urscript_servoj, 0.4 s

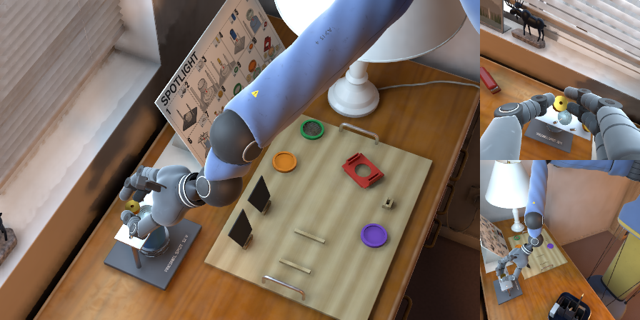R joints 91 42 -119 105 -33 -45 -151, 917 -230 984, 72 0 -69, 22 -95 23, 18, tips 0 -21 176, 15 17 177, -15 23 178. Torso joints 856. Base. Camera 406 408 2222, 24 -53 -81, -92 -39 -1
servoj([1.5955, 0.7385, -2.0839, 1.8270, -0.5707, -0.7781, -2.6409])
rq_move(225)
set_thumb([0.000, -0.021, 0.176])
set_index([0.015, 0.017, 0.177])
set_middle([-0.015, 0.023, 0.178])
set_torso([0.856])
set_base([0.000, 0.000, 0.0000])

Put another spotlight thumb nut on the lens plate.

servoj([1.5491, 0.7071, -2.1193, 1.7758, -0.4104, -0.7795, -2.7649])
rq_move(249)
set_thumb([0.000, -0.017, 0.175])
set_index([0.015, 0.016, 0.177])
set_middle([-0.015, 0.016, 0.176])
set_base([0.000, 0.000, 0.0003])
